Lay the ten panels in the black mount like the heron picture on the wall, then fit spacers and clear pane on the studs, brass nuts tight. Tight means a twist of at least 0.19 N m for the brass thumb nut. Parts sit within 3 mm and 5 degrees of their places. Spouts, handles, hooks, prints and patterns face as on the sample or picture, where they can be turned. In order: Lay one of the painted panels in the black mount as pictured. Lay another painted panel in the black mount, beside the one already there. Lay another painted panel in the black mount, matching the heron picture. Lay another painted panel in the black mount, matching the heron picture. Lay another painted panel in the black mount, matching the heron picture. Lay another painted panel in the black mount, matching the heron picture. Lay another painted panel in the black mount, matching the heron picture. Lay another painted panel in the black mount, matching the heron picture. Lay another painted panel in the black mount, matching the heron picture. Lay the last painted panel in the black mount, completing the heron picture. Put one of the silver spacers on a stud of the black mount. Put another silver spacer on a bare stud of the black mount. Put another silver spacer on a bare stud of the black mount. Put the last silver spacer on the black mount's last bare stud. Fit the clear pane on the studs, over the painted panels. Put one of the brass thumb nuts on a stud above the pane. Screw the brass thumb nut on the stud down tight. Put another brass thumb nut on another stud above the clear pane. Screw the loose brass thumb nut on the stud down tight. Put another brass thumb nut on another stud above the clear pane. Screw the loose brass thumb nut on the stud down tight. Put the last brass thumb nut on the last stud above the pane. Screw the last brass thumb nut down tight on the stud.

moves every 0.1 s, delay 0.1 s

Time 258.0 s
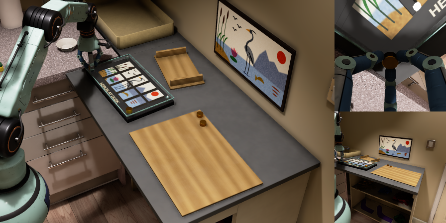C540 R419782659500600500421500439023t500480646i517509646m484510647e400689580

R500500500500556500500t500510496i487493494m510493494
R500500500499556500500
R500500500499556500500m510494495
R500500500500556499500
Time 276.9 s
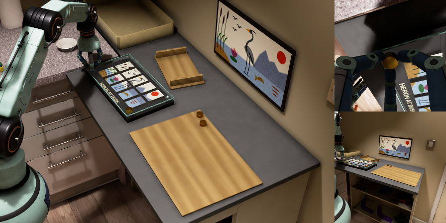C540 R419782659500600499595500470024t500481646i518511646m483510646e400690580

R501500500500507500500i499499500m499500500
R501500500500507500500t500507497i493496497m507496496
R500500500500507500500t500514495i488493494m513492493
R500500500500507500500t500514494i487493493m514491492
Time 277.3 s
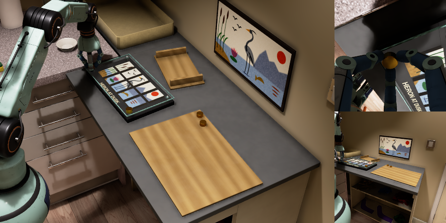C540 R419782659500600499592500460021t500481646i516509646m485509646e400690580

R500500500500507500500i487493493
R501500500500507500500t500514493i484492491m514489491
R501500500500508499500t500516492i482492490m515487490
R501500500500508499500t500517492i480492489m517486489
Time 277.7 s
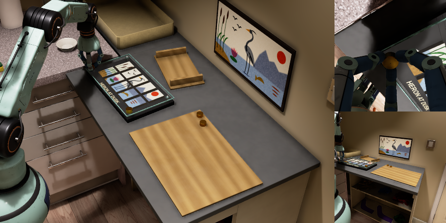C540 R419782659500600499587500451019t500483646i516508646m486510646e400690580

R501499500500508500500m516485489
R501499500500507500500
R501500500500505500500t500517491m515484489
R500500500500504500500
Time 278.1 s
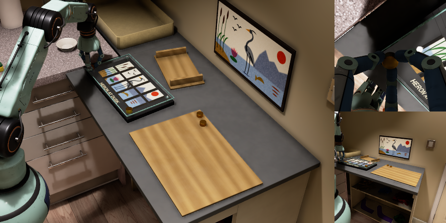C540 R419782659500600500581500441019t500482646i516507646m487511646e400690580

R500500500500503500500
R500499499500502500500i480494489m514482489
R500499499500503500500
R500500500500503500500
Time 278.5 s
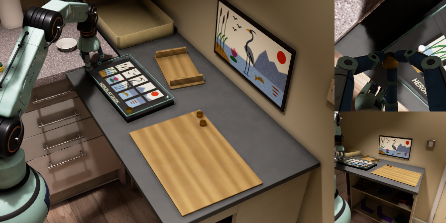C540 R419782659500600500579500438019t500483646i516507645m487511646e400690580

R500499500500505500500i479495490m514481489
R500499499500507499500
R500500500500507499500
R500500500500507500500
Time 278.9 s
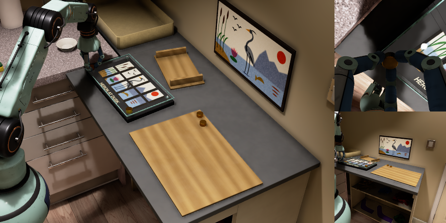C540 R419782659500600500574500433019t500483646i515508646m485508646e400689580

R501499500500508500500i480494489m517487489
R501500500500508500500
R501500500500506500500
hold
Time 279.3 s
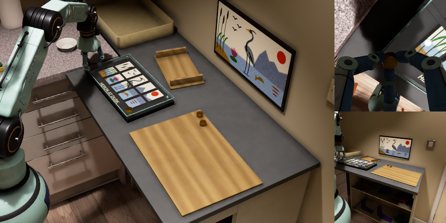C540 R419782659500600500567500426018t500483646i515508646m485507646e400690580

R501500500500503500500
R501500499500503500500
R501499499500503500500
R501500500500503500500
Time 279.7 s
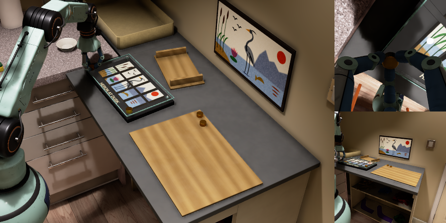C540 R419782659500600500564500423018t500483646i516508646m485508646e400690580

hold
hold
R501500500500503500500
R501499500500506500500
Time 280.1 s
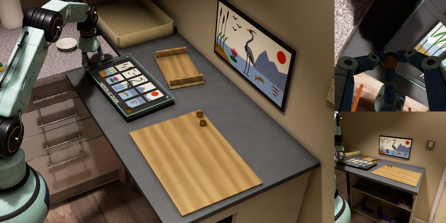C540 R419782659500600500562500422018t500483646i516508646m485508646e400690580

R501499499500507500500
R501500499500507500500i478496489
R501500500500507500500
R501500500499507500500
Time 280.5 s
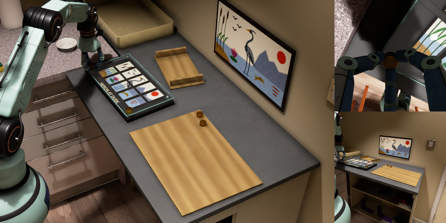C540 R419782659500600500555500417019t500483646i516507646m486509646e400689580

hold
R501500499500502499500i478498489m515483489
R500500500500500500500
hold
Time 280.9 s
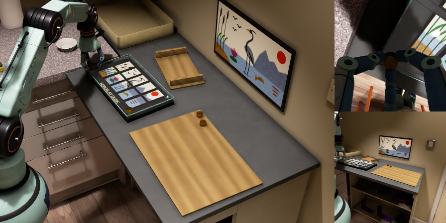C540 R419782659500600499550500414019t500483646i516507646m486509646e400690580

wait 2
Ri477498488m515482488
Rt500509496i488497495m509491495
Rt500501500i499500500m501499500
Rt500498500i502501500m498501500
Rt500496500i503502500m496501500
Rt500496499m496501499
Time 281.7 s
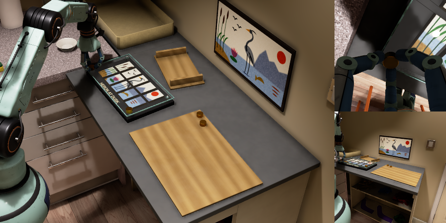C540 R419782659499600499551500414023t500481647i518508646m484511646e400690580

R500500500500500500500i502502500
R500500500t500498500i501502500m498501500
Rm498501501
R501497499t500499501i500502501
R502490498500498500500
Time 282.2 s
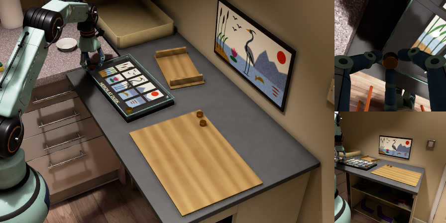C540 R419782659499600499551500414030t500477646i520510646m480512646e400690580

R510485493501492500500t500499500
R525485483501481500500
R537489474501471500500
R545494468500464500500
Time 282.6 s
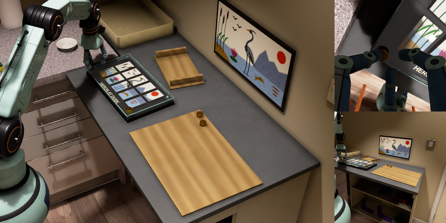C540 R424777655500600500563500422031t500476646i520512647m480512647e402686577

R548498466500462500500
R548500466500462500500
R548500466500462500500
R548500466500461500500
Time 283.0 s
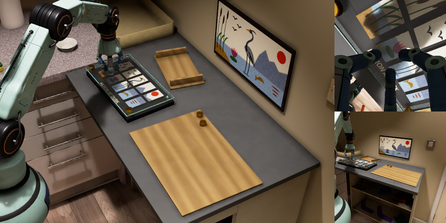C540 R447775639500600500596500473031t500476646i520512647m480512647e413680566

R548500465500461500500
R548500466500461500500
R548500466500462500500
R548500466500461500500
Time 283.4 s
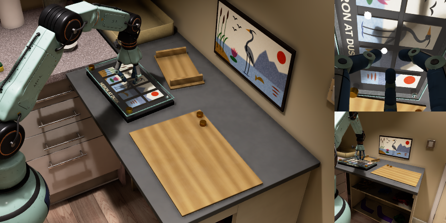C540 R468775624499600501595500531031t500476646i520512647m480512647e423679558

R547500466500461499500
R548500466500461499500
R548500466500461500500
R549501466500461500500
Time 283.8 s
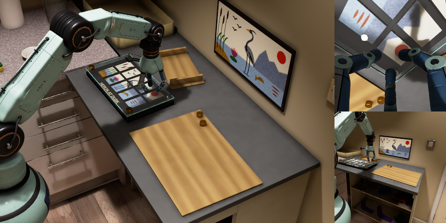C540 R487775611500600501568500573031t500476646i520512647m480512647e429681554

R549501466500461499500
R548501465500461499500
R547500466500462500500
R548500466500462500500
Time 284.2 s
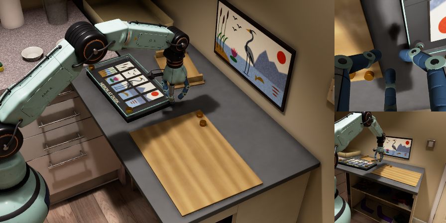C540 R510775593499600500510500600031t500476646i520512647m480512647e443691546

R547503467500462499500
R543507470500465499500
R533511477500473499500
R518515488500485499500
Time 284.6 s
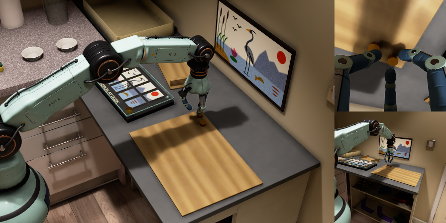C540 R530777579499600500457500590031t500476646i520512647m480512647e453707542

R507513496
R501507499500499500500
R500501500
hold
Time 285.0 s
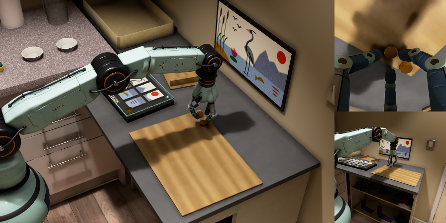C540 R533782577500600500450500586031t500476646i520512647m480512647e455710541

hold
R499507501500500499500
R498514501
R498517501i501500500
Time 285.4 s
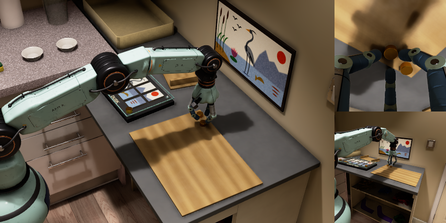C540 R533785578500600500450500586031t500476646i520512647m480512647e455710541

R499516500500499500500
R500510500
hold
hold
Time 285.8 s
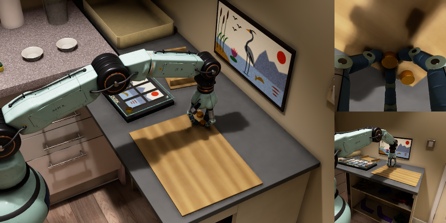C540 R532789578500600500449500586032t500476646i521512647m480512647e455711541

Rt500504500i495498500m504497500
hold
Rt500504500i495497500m504497500
Rt500504500i495497500m505497500
Rt500504500i495497500
